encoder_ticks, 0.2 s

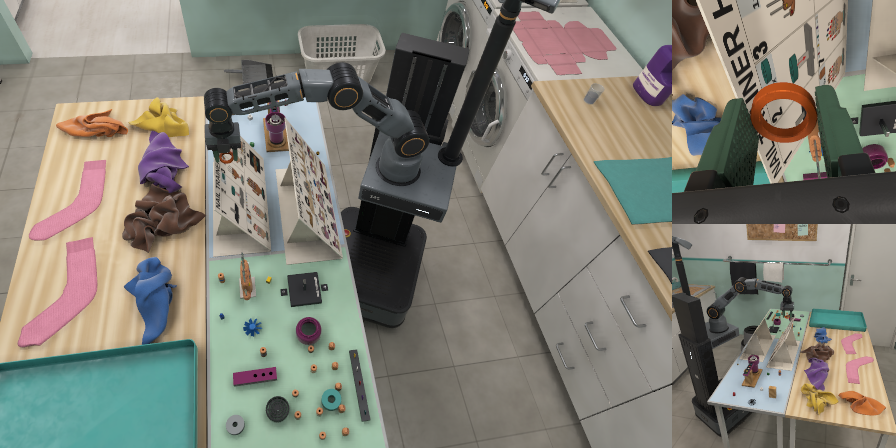R joints 61 41 60 0 78 -88, 338 -500 316, 0 -1 -100, -45 89 -1, 42. Torso joints 558. Base. Camera 1159 19 1347, -55 -11 -83, -29 95 7
2741,2515,2732,2046,2938,1051,42,558,0,0,2048

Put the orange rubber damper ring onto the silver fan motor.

2740,2516,2731,2045,2939,1051,42,558,0,0,2048
